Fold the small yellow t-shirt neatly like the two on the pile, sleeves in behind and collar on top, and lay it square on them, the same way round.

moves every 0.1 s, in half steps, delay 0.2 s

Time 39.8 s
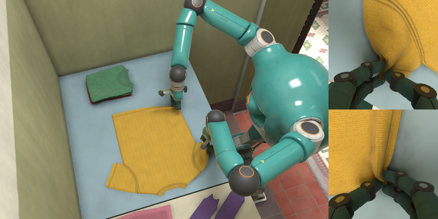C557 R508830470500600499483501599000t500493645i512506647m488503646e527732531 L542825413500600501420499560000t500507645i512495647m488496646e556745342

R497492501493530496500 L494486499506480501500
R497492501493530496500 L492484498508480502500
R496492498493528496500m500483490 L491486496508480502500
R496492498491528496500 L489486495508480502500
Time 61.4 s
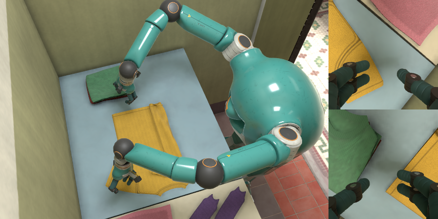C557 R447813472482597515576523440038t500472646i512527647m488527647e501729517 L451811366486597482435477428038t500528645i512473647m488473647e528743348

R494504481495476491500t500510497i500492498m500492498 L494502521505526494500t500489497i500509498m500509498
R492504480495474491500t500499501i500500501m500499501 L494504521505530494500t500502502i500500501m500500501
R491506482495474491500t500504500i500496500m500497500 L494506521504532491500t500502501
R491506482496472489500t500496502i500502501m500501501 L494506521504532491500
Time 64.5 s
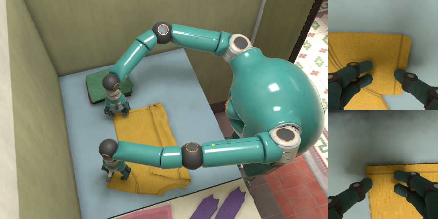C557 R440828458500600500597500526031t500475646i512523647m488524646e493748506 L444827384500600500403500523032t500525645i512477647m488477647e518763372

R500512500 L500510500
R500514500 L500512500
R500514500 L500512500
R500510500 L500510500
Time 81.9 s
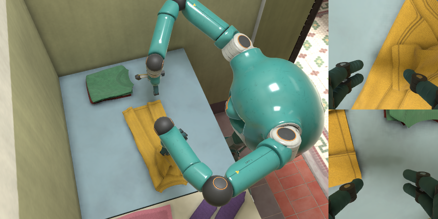C557 R482813486495597524479476595060t500461646i512538647m488538647e510731538 L504812408518597516428524434060t500539646i512462647m488462647e535748336

L479502447500508500500
L476504441500512500500e517500479
L473506438500514500500
R500500500 L473508442500514500500
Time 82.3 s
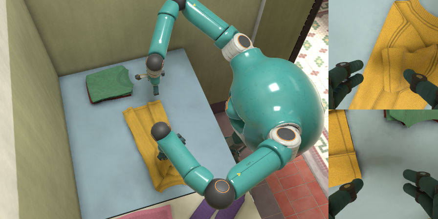C557 R482813486495597524479476595060t500461646i512538647m488538647e510731538 L501812399518597515425524438060t500539646i512462647m488462647e538748332

L477514453500514500500
L482518464500512500500
L486534475
L490548484
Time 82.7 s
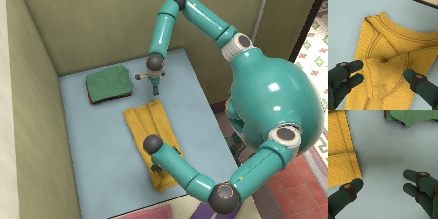C557 R482813486495597524479476595060t500461646i512538647m488538647e510731538 L495815388520597514419524447060t500539646i512462647m488462647e539751329

L494548490
L496540494
L498524499
hold
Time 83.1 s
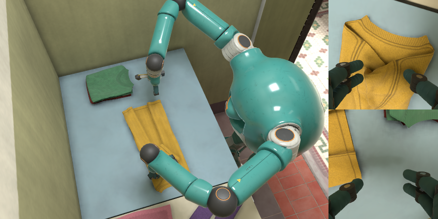C557 R482813486495597524479476595060t500461646i512538647m488538647e510731538 L493824384521597513418525448060t500539646i512462647m488462647e538756329

hold
L500500500
hold
L495500497
L492500494
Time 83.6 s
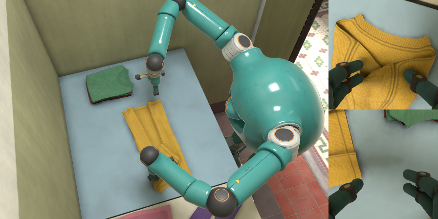C557 R482813486495597524479476595060t500461646i512538647m488538647e510731538 L493826384520597513418524448060t500539646i512462647m488462647e538756329

L488500492
L485500490
L483502489
L483502489
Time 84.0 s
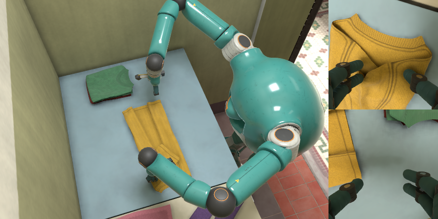C557 R482813486495597524479476595060t500461646i512538647m488538647e510731538 L490826383520597513418525448060t500539646i512462647m488462647e538757330

L485500490
L488500492
hold
hold
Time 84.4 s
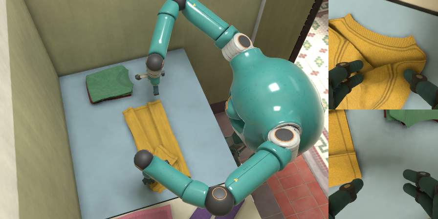C557 R482813486495597524479476595060t500461646i512538647m488538647e510731538 L487826381521597513418525448060t500539646i512462647m488462647e537757331

hold
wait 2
R499500493t500507500i500493500m500493500 L494500495t500493500i500507500m500507500
R497500487497500501500t500502500i500499500m500499500 L489500490t500498500i500501500m500501500
R495500482496502500500t500508499i500493499m500494499 L489502490t500489498i500509499m500509499
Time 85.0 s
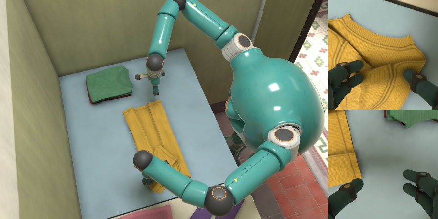C557 R482813486495597524479476595058t500462646i512537647m488537647e509731537 L487826380520597513418524448058t500538646i512463647m488463647e537757331

R495500478494502499500t500503500i500496500m500497500e495494487 L491498491t500478494i500517496m500517496
R495500473t500505500i500494500m500495500 L494486495t500472491i500523494m500523494
R495498473496502500500t500505500i500495500m500495500 L501470498t500476492i500520495m500521495
R495498469492502498500i500496500m500495500 L504462500499502502500t500511505i500494503m500494503
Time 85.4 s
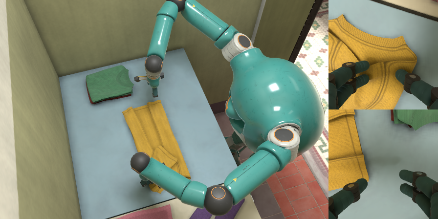C557 R481813481495598521480479596046t500468646i512531647m488532647e508730535 L485825378521597513418525448021t500517641i512479644m488479644e536757331

R494500466492502498500t500506499i500495499m500495499 L508464502499504502500
R494500472495502497500t500501500i500498500m500499500 L506476501499506502500m500487504
Rm500499500
L502500501500502500500t500502500
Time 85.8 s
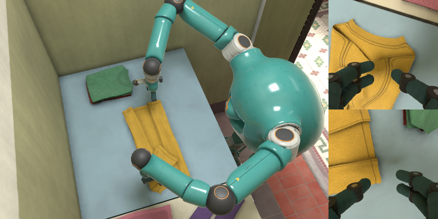C557 R479813474497599516482484597036t500474645i512526646m488527646e506730531 L486818378520597512417523450033t500525645i512475646m488475646e538754330

hold
hold
R497500487 L504498500499504502500
R495498475498500499500 L509496500500510504500
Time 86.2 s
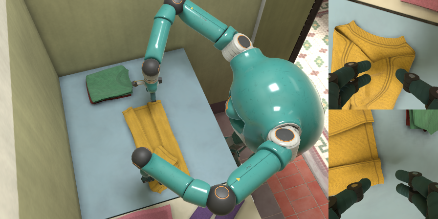C557 R479813474497599516482484597037t500472645i512526647m488527646e506731531 L486818378520597512416523451037t500527645i512474647m488474647e538754330

R492498467496500498500 L511496501499514506500
R492496462496502500500 L513496500499516506500
R490496457496502500500 L515494501499518506500
R491498451496502500500 L517494502500522509500
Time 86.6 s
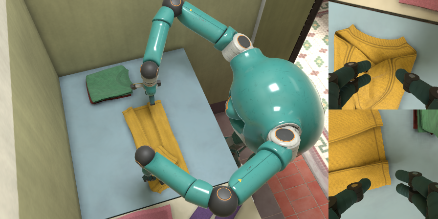C557 R478813468498599514482486597037t500472645i512526647m488527646e503731526 L488817378517598510411519459037t500527645i512474647m488474647e539753329

R491498446494500499500 L520494501499524511500
R491498442494500499500 L521494502499524511500
R491498437494502499500e486500451 L521492502499526511500
R491498433494502499500e488498447 L523494503499528511500
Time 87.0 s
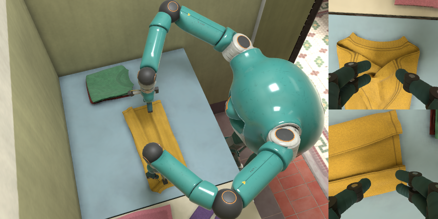C557 R475812456498600510483490598037t500472645i512526647m488527646e500732517 L492816379511599506404512475037t500527645i512474647m488474647e543751325

R493498429494502499500 L524494501499530511500
R494498426492502498500 L525494503498532513500
R497500425491502500500 L525498503498534513500
R499500421491502500500 L525498503500534513500
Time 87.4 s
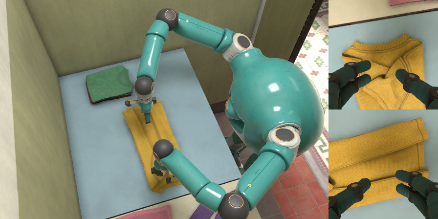C557 R474812441500600505485495599037t500472645i512526647m488527646e497732505 L497815379503600504400503497037t500527645i512474647m488474647e547750322

R501500420494500499500 L527498504498534513500
R504500419496500500500 L527500504497536510500
R508502417e502508423 L526500506497536505500
R509504413e509506415 L525500508496536503500
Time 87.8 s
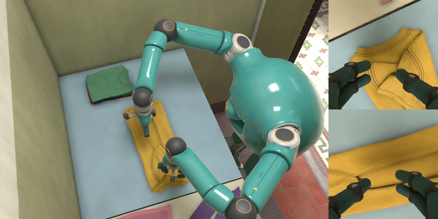C557 R474812423500600500485500599037t500472645i512526647m488527646e496735492 L503814380494600503403494523037t500527645i512474647m488474647e552749319

R511504414500502500500e512512417 L527500509495536502500
R513506415 L529504510495538502500
R514506418 L527502509495536502500e503490499
R514506422 L523502507495534502500e502488501
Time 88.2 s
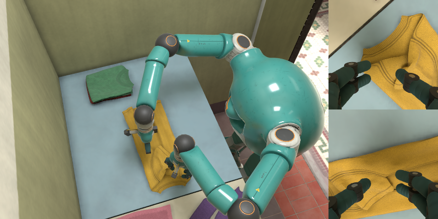C557 R476813404500600501486499599037t500472645i512526647m488527646e498738473 L509815382493600501413493550037t500527645i512474647m488474647e553749318

R514508431 L521504508496532500500e497496501
R514510436 L519504507496532500500e497502501
R514510444498502499500 L515504505495530502500
R513512451 L510506503495526502500
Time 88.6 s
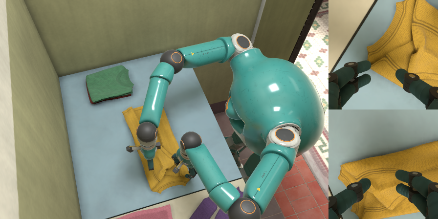C557 R479814388500600501486499599037t500472645i512526647m488527646e503744457 L513815383492600499429495570037t500527645i512474647m488474647e553748318

R511516456 L507506504496524500500
R509526464 L505508503497524501500
R508532470 L502516501497518501500
R506536474 L500526500498512499500
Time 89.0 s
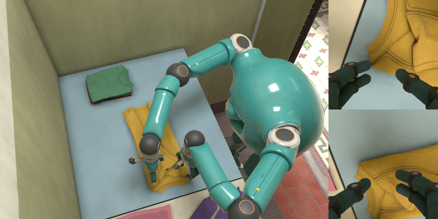C557 R481818379501600500487500599037t500472645i512526647m488527646e509750447 L515817384490599497444497582037t500527645i512474647m488474647e553748318

R505532480 L500532500498510499500
R504526484 L500530500500508500500
R503514490 L500520500
hold
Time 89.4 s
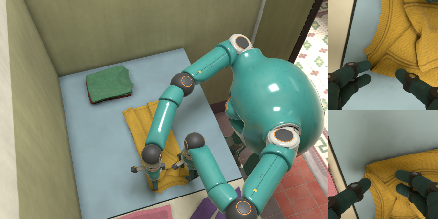C557 R482825374500600500487500599037t500472645i512526647m488527646e512756442 L515823384490599497450498587037t500527645i512474647m488474647e551752318

L500500500500500500500
hold
L500500500
R498504499 L500504500
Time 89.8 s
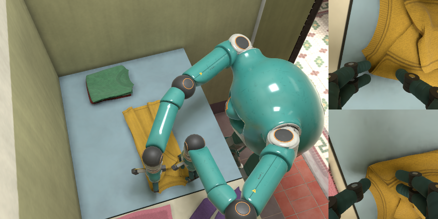C557 R483825374500600500487500599037t500472645i512526647m488527646e513756441 L515824384490599497451498587037t500527645i512474647m488474647e551752318

R498510499 L497508501
R498514499 L496512500
R498516499 L496516500501500498500
R498518499 L497516501
R498518499 L497516501501500498500
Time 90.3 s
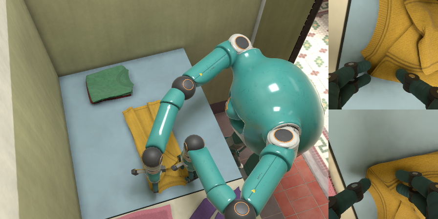C557 R482827374500600500487500599037t500472645i512526647m488527646e513758441 L514826384490599497451498587037t500527645i512474647m488474647e551754318

R498514499 L496512498
R497512501 L496510498
hold
hold
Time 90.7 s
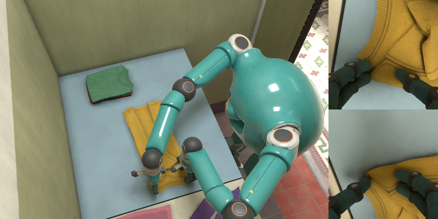C557 R482831373500600500487500599037t500472645i512526647m488527646e514760440 L514829384491600497451498587037t500527645i512474647m488474647e550756318

Ri500501500
hold
L500502500
R500504500 L500504500t500501500
R500506500m500500501
L500504500
Rm500500501
Ri500502500 Lt500501501
hold
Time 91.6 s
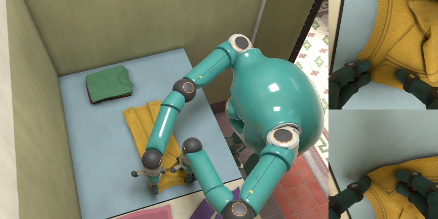C557 R482831374500600500487500599037t500472645i512526646m488526647e514760440 L514829384491600497451498587036t500527645i512474647m488474646e550756318

Rt500504500i500497500m500496500 Lt500497501i500504500m500504500
R499506502t500505500m500495500 L499504502t500495500i500505500m500505500
R498506504i500496501m500495500 L498504504t500495500
R498504504t500505500i500496501m500495500 L496504504t500494500i500505500m500505500
R498504504t500505500i500496500m500495500 L496504503t500495500i500505500m500505500
R500506504t500505500i500495500m500495500 L498504504t500495500i500505500m500505500
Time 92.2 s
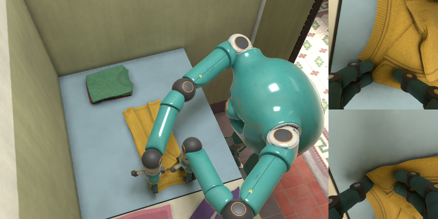C557 R482831375500600500487500599027t500478645i512522646m488522646e513760441 L513829385491600498451498587027t500522646i512479647m488478646e549756319

R500506504t500505500i500495500m500495500 L498504504t500495500i500505500m500505500
R500504504t500505500m500496500 L496504504t500495500i500505500m500505500
R498504504t500505500i500496500m500496500 L496504503t500495500i500505500m500505500
R498504504t500505500i500496500m500496500 L498504504t500495500i500505500m500505500
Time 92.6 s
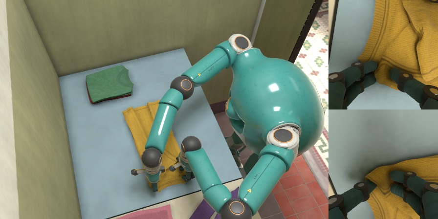C557 R482831376500600500487500599016t500484645i512517646m488517646e511759443 L513829386491600498451498587016t500517646i512484647m488484647e548756320

R500504504500500500500t500505500i500496500m500496500 L498504504t500495500i500505500m500505500
R499504506t500505500i500496500m500496500 L498504504t500495500i500505500m500505500
Rt500505500i500496501m500496501 L498504504t500495500i500506500m500506500
R499504502t500505500i500496501m500496501 Lt500499500i500506500m500506500e495496506
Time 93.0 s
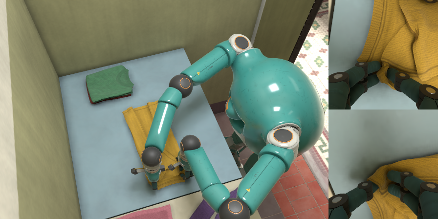C557 R482831377500600500487500599007t500489646i512513646m488513646e510758444 L512829387491600498451498587008t500513646i512489647m488488647e547756321

Rt500506499i500496500m500496500 L499506502i500507499m500507499
Rt500506500i500494500m500494500 Li500507499m500508499
R500506500t500506500i500494500m500494500 Li500507499m500508499
Rt500504499i500494499m500494499 Lt500493497i500505497m500506497
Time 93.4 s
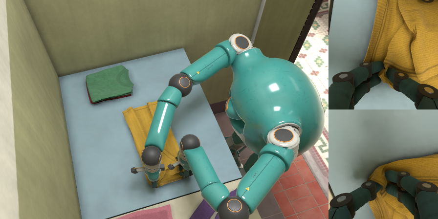C557 R481831377500600500487500599000t500493646i512510647m488510647e510758444 L512829387491600498451498587003t500513646i512494647m488492648e547756321

Ri500496499m500497499 Lt500482492i500512494m500514493
Rt500514493i500489495m500489495 Lt500473486i500518490m500520489
Rt500523487i500482491m500482491 Lt500472485i500520489m500522488
Rt500529482i500477488m500477488
Lm500521489
Rt500527483
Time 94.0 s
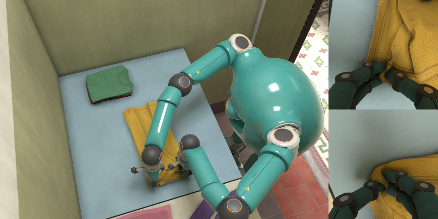C557 R481831377500600500487500599000t500496646i512507647m488508647e510758445 L512829388491600498451498587000t500510645i512496646m488494647e547756321

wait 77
R500490500500498500500 L501490498503502499500
R499474502 L500474500504504502500
R498466504498496499500 L498466504504504504500
R499468506 L499468506504504504500
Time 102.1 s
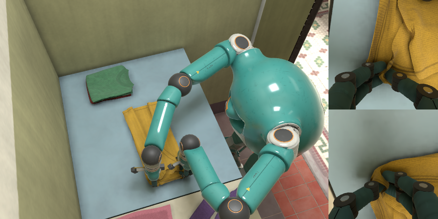C557 R481829377500600500486500599000t500496646i512506647m488508647e509756445 L512827387491600499452496588000t500509645i512496646m488494647e548755320

R497470510498496499500 L498472508503502504500
R497470510498496499500 L496472509502502505500
R494470513496496500500 L496470512504504506500
R495472515496496498500 L496472513504504506500
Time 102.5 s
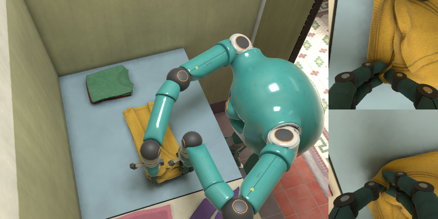C557 R481822379501600499483502599000t500496646i512506647m488508647e507751449 L511820389487599502454492589000t500509645i512496646m488494647e549752320

R494472517496498498500 L494474517501502507500
R496474518496496498500 L493474519501502507500
R494474521496496498500 L492474521501504507500
R491474522495496497500 L494474521499504506500e489480513
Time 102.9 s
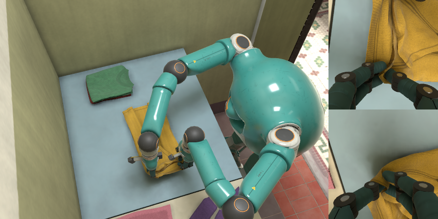C557 R480816383501600495481505598000t500496646i512506647m488508647e504747455 L510814393482598504457489590000t500509645i512496646m488494647e549749321

R491474522494496499500 L493474523499504506500
R490476524494496499500 L492476525499502506500
R489478526495496497500 L491478527496502507500
R490478529495498497500 L489478526496502507500
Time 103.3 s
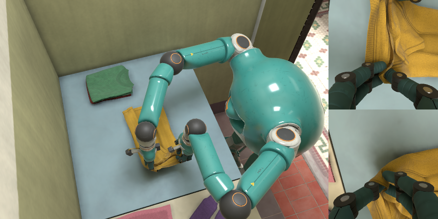C557 R478810388502600491478509597000t500496646i512506647m488508647e501743462 L508808398477597504460487591000t500509645i512496646m488494647e546745324

R489480530494498499500 L488478530497504505500
R489480532492496498500e487482545 L489480530496504504500
R488482534493496496500 L490482533
R488482534493496496500 L488484534495502502500
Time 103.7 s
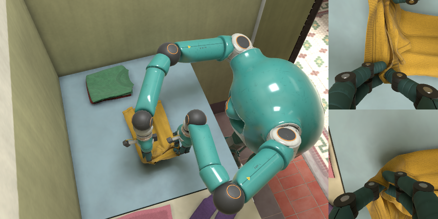C557 R476805394504599486476514596000t500496646i512506647m488508647e498739472 L506803404473596501463488592000t500509645i512496646m488494647e541743330

R488486534492496498500 L488486534493502501500
R489486532494496499500 L489486532495502502500
R492492521496498498500 L495492520497502501500
L499496506
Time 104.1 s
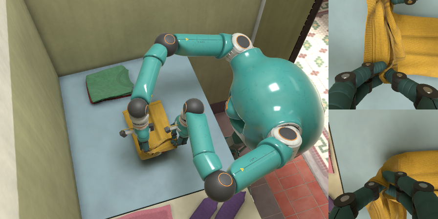C557 R473802401506598481473520594000t500497646i512506647m488508647e496738482 L504800411472596498464492593000t500509645i512496646m488494647e535740339

hold
hold
hold
hold
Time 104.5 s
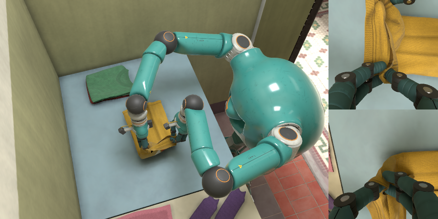C557 R473801402507598480473521594000t500497646i512506647m488508647e496738482 L503799412472596498465492593000t500509645i512496646m488494647e534740340

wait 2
R495494515496498500500 L493496514496500498500
R489490532494496499500 L487490531493502496500
R484490541492496498500 L486490542490502497500
R487492540490498497500 L487490540490502497500
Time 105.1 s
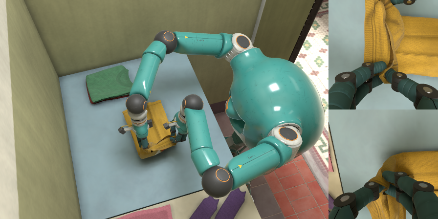C557 R472801404507597479472522593000t500497646i512506647m488508647e495738487 L503799414473596496465494593000t500509645i512496646m488494647e532739344

R488492539492496498500 L487492536490502497500
R486494538492496498500 L486494538490502497500
R486496538492496498500 L485496539492502498500
R486498538492496498500 L485498539494502499500e488490547
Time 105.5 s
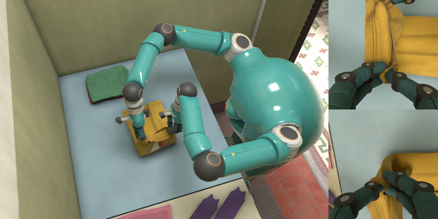C557 R469799413508596473470528591000t500497646i512506647m488508647e494739497 L500797422475596489466502594000t500509645i512496646m488494647e527737356

R486500538492496498500e504502542 L486498538494504499500
R488502539492498498500e504502542 L489500537494504499500
R486502538492498498500 L488502539494502499500
R487504536490496497500 L486504538495502497500
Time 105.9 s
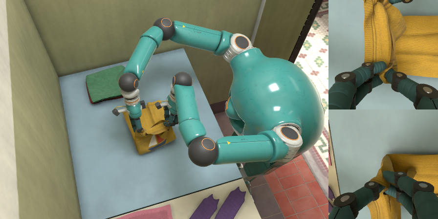C557 R466799421510594467468535588000t500497646i512506647m488508647e495740507 L497797431476596484468507595000t500509645i512496646m488494647e524736367

R487508536492496498500 L487506536495502497500
R487508536492496498500 L487506536494502499500
R488508534492496498500 L488508534492502498500
R488512534492496498500 L488512534492502498500
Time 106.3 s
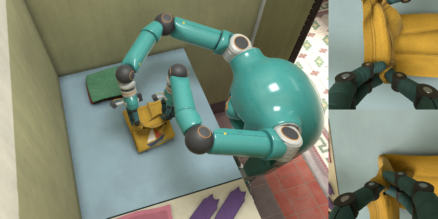C557 R463800429512591461467540585000t500497646i512506647m488508647e495743515 L494798439477595480470512594000t500509645i512496646m488494647e522737378

R489512532493496501500 L489514532495502497500
R489514530493498501500 L487514531495502497500
R488514530492498498500 L488514530494504499500
R489518528492496498500 L489516530494504499500
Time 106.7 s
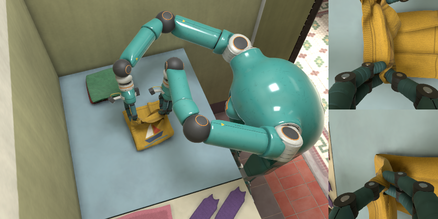C557 R461802436513589456464546582000t500497646i512506647m488508647e497747522 L491800446479595476471518594000t500509645i512496646m488494647e521739388

R489518528494496499500 L490518529493502496500
R492520525494496499500 L491518527493502496500
R492522525494498499500 L493520523494502499500
R491522522495498502500 L491522522494502499500
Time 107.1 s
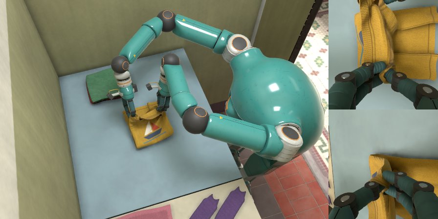C557 R458806442515586452463550578000t500497646i512506647m488508647e497751527 L489804452481594471474524593000t500509645i512496646m488494647e522742398

R492522521495496502500 L492522521495502497500
R494522517496496500500 L493522519496504498500
R495514511 L496514512498502499500
hold
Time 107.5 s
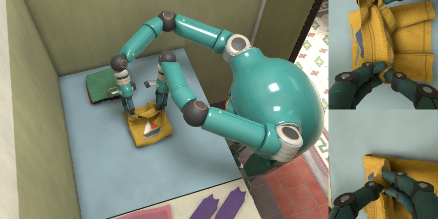C557 R457810447516584449461553575000t500497646i512506647m488508647e498754530 L488808457482593467475528593000t500509645i512496646m488494647e523746406

hold
hold
hold
hold
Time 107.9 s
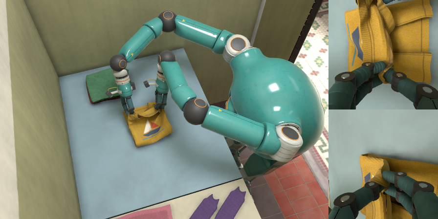C557 R456812448516584448460554575000t500497646i512506647m488508647e498755531 L487810458482592467476529593000t500509645i512496646m488494647e523747407

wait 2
R499504502502500501500 L498506504
R497510505504500502500 L496512507
R496516509506502501500 L496516512501500498500
R494520513508502502500 L493518514
R493524514510500503500 L492524516501500498500
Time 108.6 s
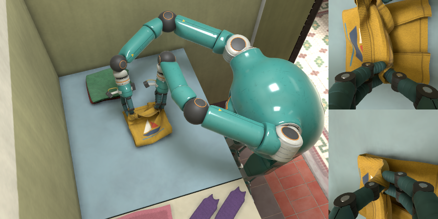C557 R456814449516585450460551576000t500497646i512506647m488508647e498755530 L487812459482593467476529593000t500509645i512496646m488494647e523748409

R492526516510500503500 L493526519
R492526516512502504500e498494495 L492526521
R494524517512502504500 L493526519503500499500
R493522514510500503500 L494524517
